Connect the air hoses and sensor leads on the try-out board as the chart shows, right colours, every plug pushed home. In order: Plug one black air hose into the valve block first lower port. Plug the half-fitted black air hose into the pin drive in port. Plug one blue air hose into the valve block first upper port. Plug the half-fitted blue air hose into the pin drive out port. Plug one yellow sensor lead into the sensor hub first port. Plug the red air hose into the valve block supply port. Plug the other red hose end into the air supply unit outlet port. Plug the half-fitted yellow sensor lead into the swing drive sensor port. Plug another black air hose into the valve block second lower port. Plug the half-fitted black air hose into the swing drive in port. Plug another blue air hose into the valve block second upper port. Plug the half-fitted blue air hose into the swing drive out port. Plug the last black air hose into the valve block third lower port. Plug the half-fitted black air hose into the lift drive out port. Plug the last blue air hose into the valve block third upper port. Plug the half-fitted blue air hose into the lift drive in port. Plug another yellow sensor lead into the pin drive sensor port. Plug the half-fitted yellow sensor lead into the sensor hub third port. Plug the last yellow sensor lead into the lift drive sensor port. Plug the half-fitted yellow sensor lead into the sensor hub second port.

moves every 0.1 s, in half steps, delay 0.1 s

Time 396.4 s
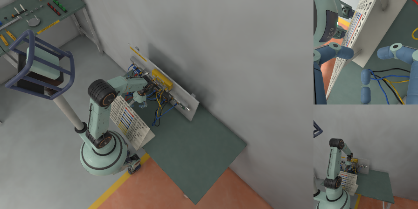C565 R452812394464591479570541558044t500470632i526515632m474515633e430697358

R478500488480492507500
R485502492486494505500
R493502496493498502500
hold
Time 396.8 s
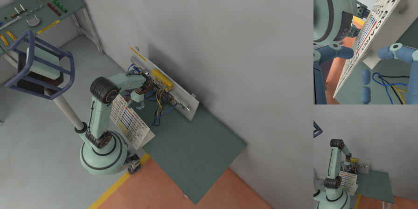C565 R449812392462587467566550556044t500470632i526515632m474515633e431699361

hold
R493514496
R488528491500500502500
R488534491
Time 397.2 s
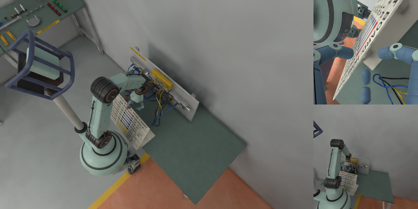C565 R447815391462586467566550556044t500470632i526515632m474515633e432699362

R488534491
R488534491
R488530489t500503500i497498500m503498500
R490516491
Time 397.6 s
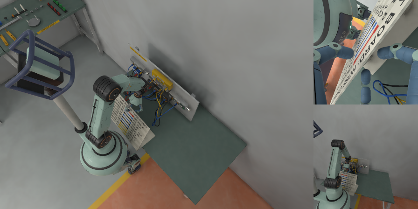C565 R444822388461586467566551556043t500470632i525514632m475515633e433701365

R491500494t500503500
R495496495t500503499i498499499m502499499
Rt500506497i493496496m507496496
R500500500t500501500i497499499m503498499
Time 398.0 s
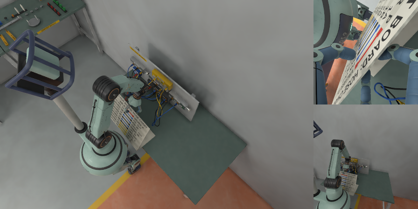C565 R443822387461586467566551556030t500476631i520511630m480512631e433700364

Rt500503499i494497498m506496498
Rt500502502i498499502m502499502
Ri498499502m502499502
Rt500503501i498499502m502499502
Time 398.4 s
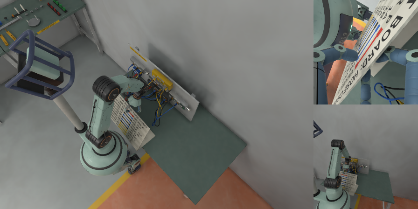C565 R443822387461586467566551556024t500479632i517510632m483510632e433700364

Rt500504501i497498501m503498501
Rt500504500i496498500m504498500
Rt500504500i496498500m504497500
Rt500504500i496497500m505497500
Rt500504500i496497500
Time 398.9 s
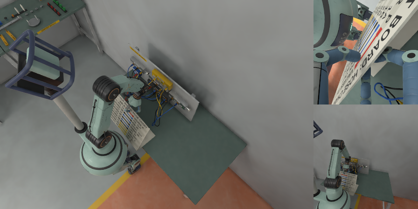C565 R443822387461586467566551556016t500483633i513508633m487508633e433700364

Rt500504500i496497500m505497500
Rt500504500i496497500m505497500
Rt500504500i495497500m505497500
Rt500505500i495497500m501499499
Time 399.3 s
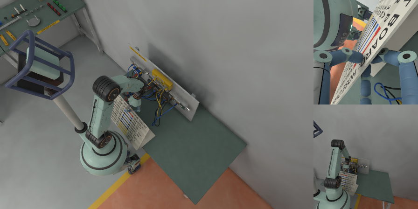C565 R443822387461586467566551556005t500488633i509505633m492505633e433700364

Rt500499500i495497500
Rt500504497i495496495m507496495
Rt500508493i490493489m513492490
Rt500513491i486491485m517490486
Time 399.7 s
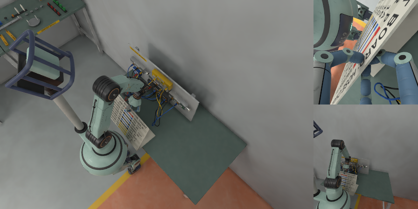C565 R443822387462586467566550556000t500489632i506504632m495504632e433700364

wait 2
R503496503
R507494506
R514492512
R519494515
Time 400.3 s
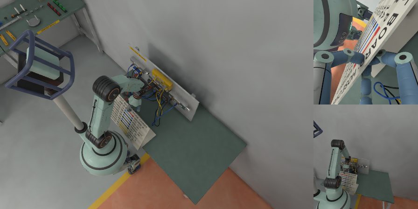C565 R444821388462586467566550556000t500489632i506504632m495504632e433701364

R524494521
R527496523
R527498523
R527500523
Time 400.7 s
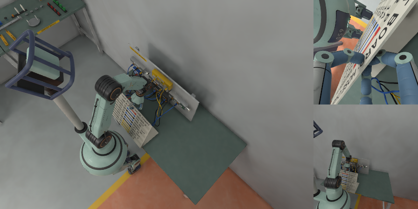C565 R450821394462586467566550556000t500489632i506504632m495504632e436703367

R526502521
R522504518
R515504512
R508504508
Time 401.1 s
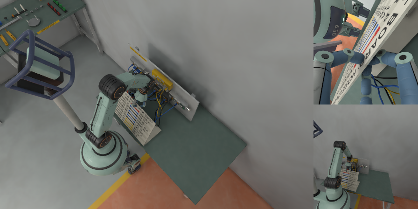C565 R455821397462586467566550556000t500489632i506504632m495504632e439706370

R503502503
hold
hold
R500500500t500506496i492495494m508495494
Rt500499500i499500500m501500500
